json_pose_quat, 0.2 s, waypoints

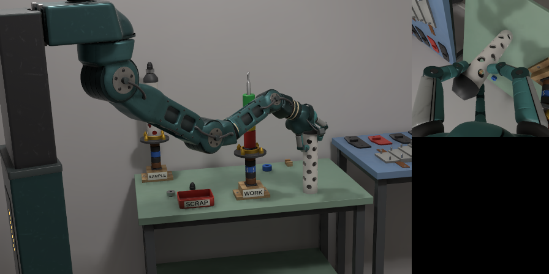R 760 252 177, 49 40 -78, -85 43 -31, 45, tips 0 -34 152, 20 12 149, -30 17 152. Base. Camera -251 -1392 721, 36 90 -26, 92 -38 -4
{"arm": {"position": [0.760, 0.252, 0.177], "rotation": [0.334, -0.533, 0.777, 0.027], "gripper": 0.045, "thumb": [0.000, -0.034, 0.152], "index": [0.020, 0.012, 0.149], "middle": [-0.030, 0.017, 0.152]}, "base": [0.000, 0.000, 0.000]}

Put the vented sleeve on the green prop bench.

{"arm": {"position": [0.761, 0.252, 0.176], "rotation": [0.333, -0.533, 0.777, 0.027], "gripper": 0.048, "thumb": [0.000, -0.037, 0.152], "index": [0.022, 0.013, 0.149], "middle": [-0.031, 0.018, 0.152]}}
